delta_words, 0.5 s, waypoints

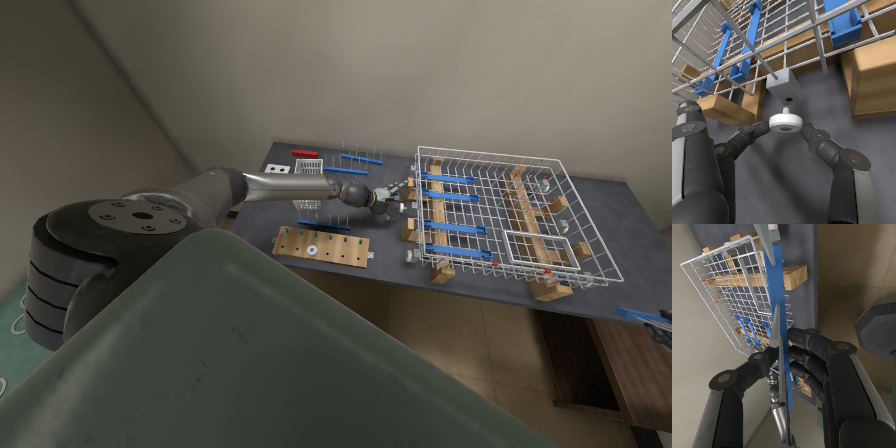R 608 444 60, -14 76 64, -24 60 -77, 9, tips 0 -15 145, 23 12 146, 0 12 147, -23 12 147. L 232 680 499, 79 58 20, -15 50 -85, 33, tips 0 28 145, 23 -94 136, 0 -23 146, -23 -90 139. Base. Camera 733, 0 85 53, 100 0 0

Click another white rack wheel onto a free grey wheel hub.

R right 0 close 9t500512495i500492497m500493497r500493497 L right 7 down 1 near 4 cw 1 close 15t500496500i500499499m500505499r500500500 B500500500
